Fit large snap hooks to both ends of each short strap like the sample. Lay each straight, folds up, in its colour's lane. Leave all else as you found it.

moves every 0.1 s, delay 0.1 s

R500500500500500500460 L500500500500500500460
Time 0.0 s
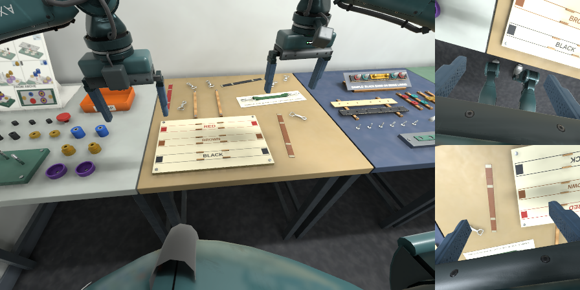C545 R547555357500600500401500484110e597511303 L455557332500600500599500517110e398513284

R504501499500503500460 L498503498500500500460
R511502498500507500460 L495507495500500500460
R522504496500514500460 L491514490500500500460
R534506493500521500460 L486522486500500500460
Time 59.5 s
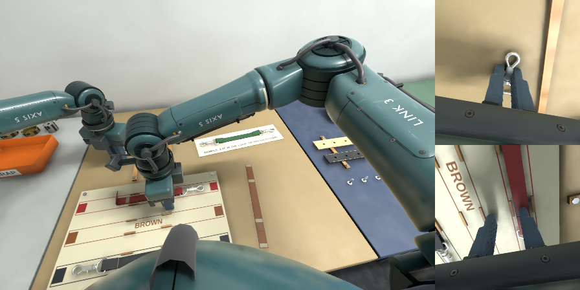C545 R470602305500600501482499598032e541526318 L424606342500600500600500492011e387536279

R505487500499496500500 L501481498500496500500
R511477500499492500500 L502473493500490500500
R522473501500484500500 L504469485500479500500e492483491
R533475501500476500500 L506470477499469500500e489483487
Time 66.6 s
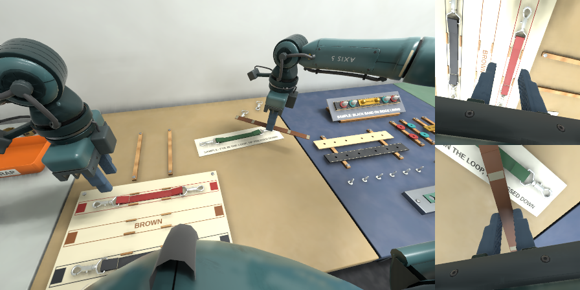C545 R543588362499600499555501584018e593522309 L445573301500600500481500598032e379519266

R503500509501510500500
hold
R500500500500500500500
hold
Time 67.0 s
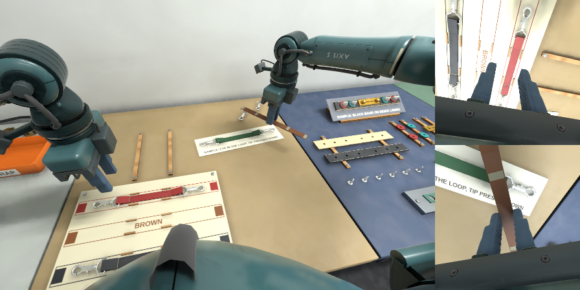C545 R544588365500600500565500576018e592522309 L445574301500600500481500598032e379519266

hold
B499499505
B497498515
B495497526
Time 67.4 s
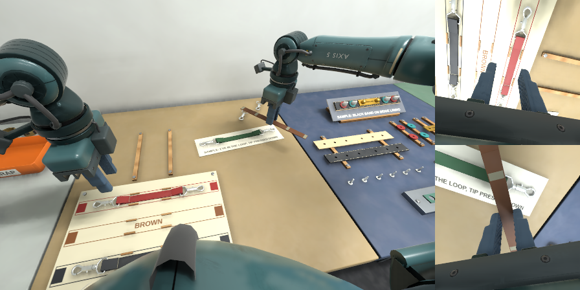C545 R544588365500600500565500576018e592522310 L445574301500600500481500598032e379519265

B494495536
B492494546
B490492555
B489491563
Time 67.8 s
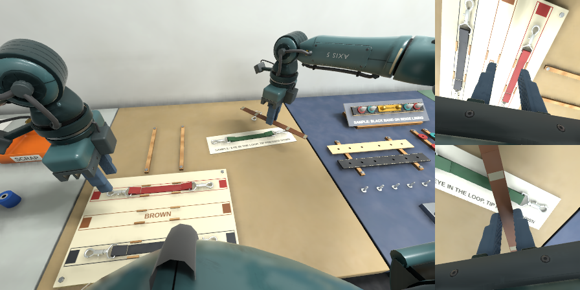C545 R543588365500600500565500576018e591522310 L445574301500600500481500598032e378519263

B488490570
B487490575
B486489579
B486488582
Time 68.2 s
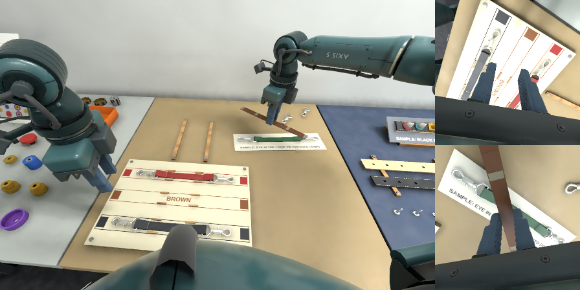C545 R543588365500600500565500576018e590522311 L445574301500600500481500598032e378519262

B486488584
B486488583
B486488581
B487489578
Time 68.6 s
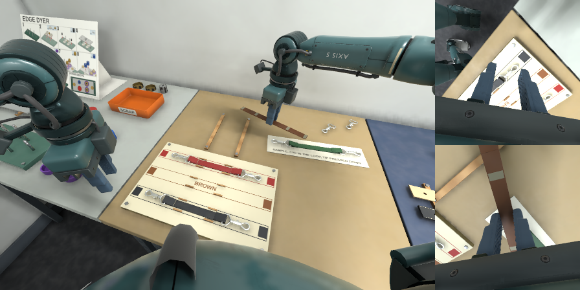C545 R544588365500600500565500576018e590522311 L445574301500600500481500598032e378519262

B488490574
B488491568
B489491560
B491493552
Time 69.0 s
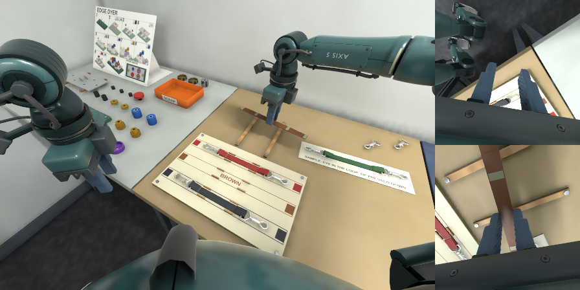C545 R544588365500600500565500576018e591522311 L445574301500600500481500598032e379519263

B493494543
B494496533
B496497523
B498498512
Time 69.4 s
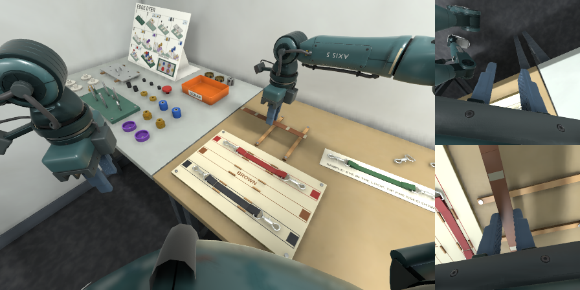C545 R544588365500600500565500576018e592522310 L445574301500600500481500598032e379519265

hold
hold
hold
hold
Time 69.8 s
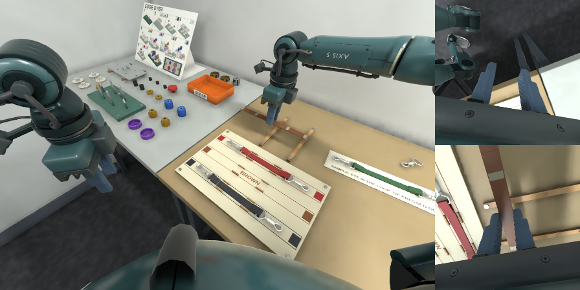C545 R544588365500600500565500576018e592522309 L445574301500600500481500598032e379519266

R500504500503500503500
R500508501506500507500
R500511501508501510500
R499511502509501511500
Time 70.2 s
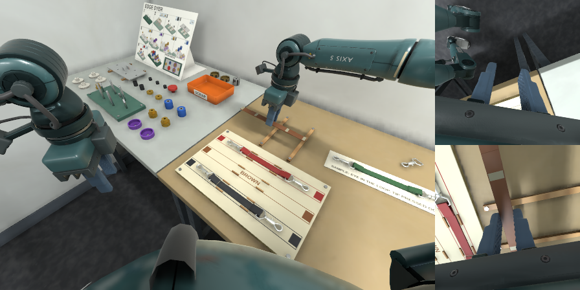C545 R543590365494600506565500576018e597524306 L445574301500600500481500598032e379519266

R499510501508501510500
R500509501507501508500
R500506501504500505500
R500502500
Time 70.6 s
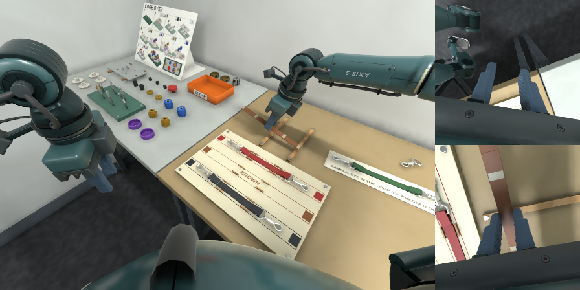C545 R543594366481597517567500575018e604528302 L445574301500600500481500598032e379519266

R500500500500500500500
hold
R500501499
R502505498
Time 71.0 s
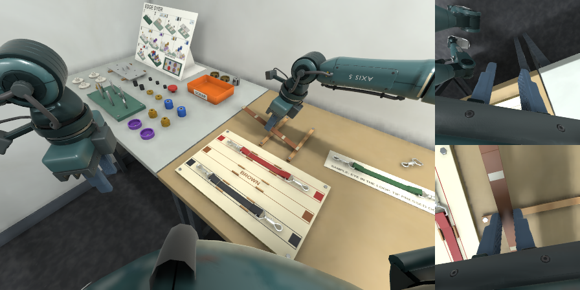C545 R543594366481597517566500575018e604528302 L445574301500600500481500598032e379519266

R503511497
R505516496
R506517495
R507512494
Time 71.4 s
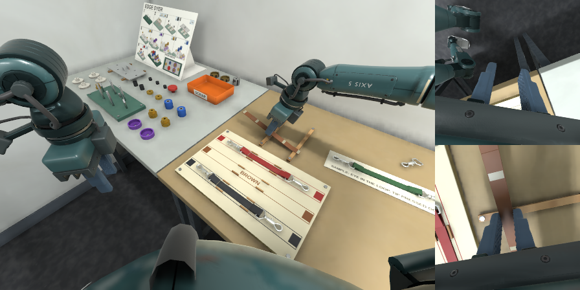C545 R545600364481597517566500575018e605530301 L445574301500600500481500598032e379519266

R507507494
R506502495
R504499497
R502492499
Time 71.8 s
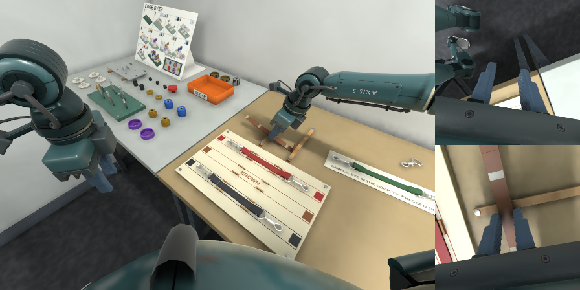C545 R547601363480596518566500575018e607530299 L445574301500600500481500598032e379519266

R502486499498500498500
R507486495495500494500
R512491490491500490500
R518496485489500487500
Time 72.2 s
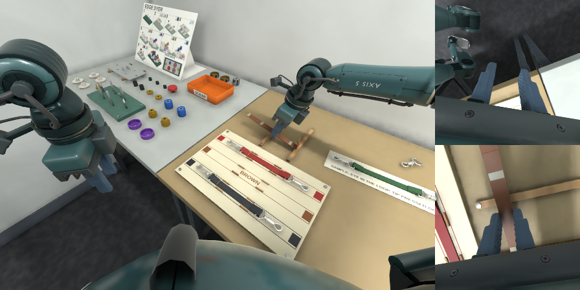C545 R550597360488599511566500575018e606528300 L445574301500600500481500598032e379519266

R520498482488500486500
R522499480487500485500
R522500480487500485500e491491506
R520501483488500486500
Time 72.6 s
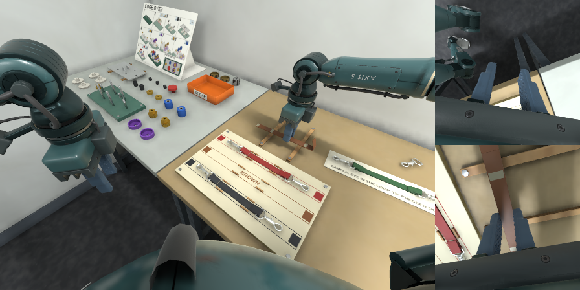C545 R558596352508599493566500575018e603525302 L445574301500600500481500598032e379519266

R516503487490500488500
R508509493493500493500
R501514499497500497500
R495513504
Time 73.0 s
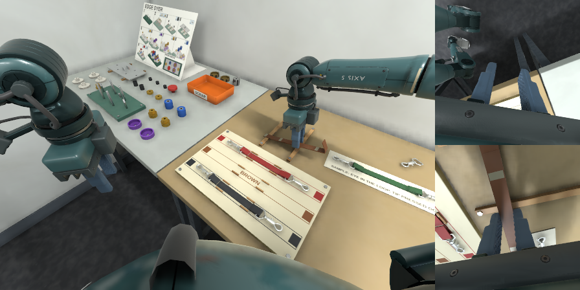C545 R562599349519597483566500575018e600525305 L445574301500600500481500598032e379519266

R493509506
R493504506
R495501504
R497494501
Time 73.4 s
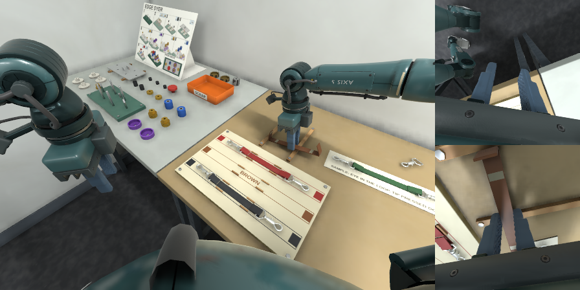C545 R560602351520596482566500575018e597526307 L445574301500600500481500598032e379519266

R498488498501500501500
R491487492504500505500
R483491485507500508500
R473496480510500511500
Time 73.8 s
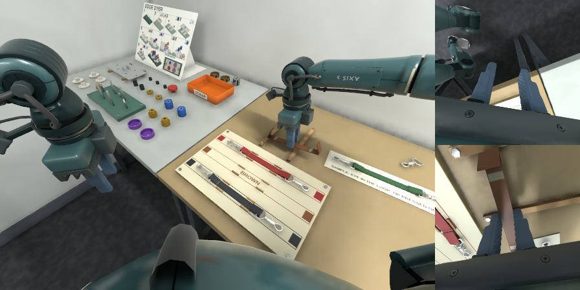C545 R557597348514598488566500575018e601525304 L445574301500600500481500598032e379519266

R465500477510500512500
R461502472508500510500
R460502469504500506500
R459501467e487496510
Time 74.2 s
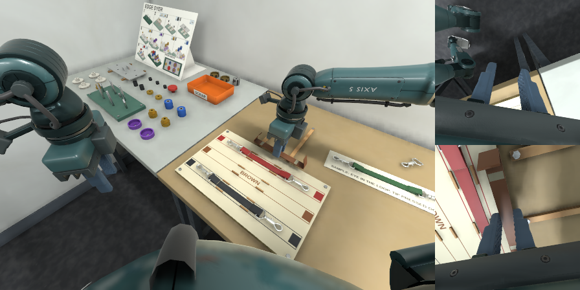C545 R541597337501600500566500575018e604525302 L445574301500600500481500598032e379519266

R458501466500500501500e481494514
R462502468
R468504473
R480507483
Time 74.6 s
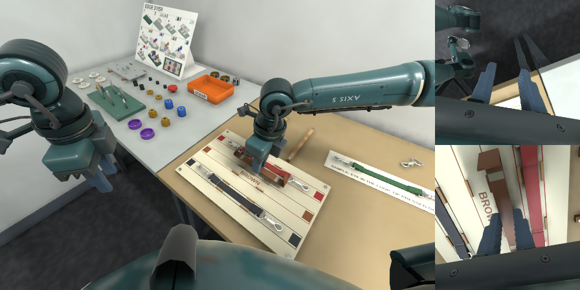C545 R525598324500600500566500575018e596524307 L445574301500600500481500598032e379519266

R490509493
R497506498
hold
hold
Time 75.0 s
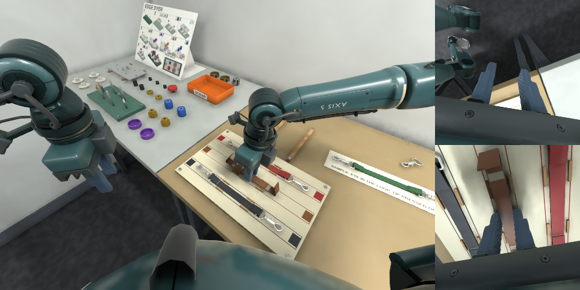C545 R523601322500600500566500575018e594525309 L445574301500600500481500598032e379519266

hold
R500502501
R500503500
R500505500
R500506500
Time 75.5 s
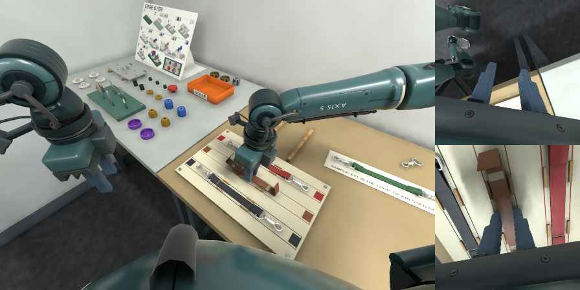C545 R523601322500600500566500575018e593526309 L445574301500600500481500598032e379519266

R500506500
R500505500
hold
hold
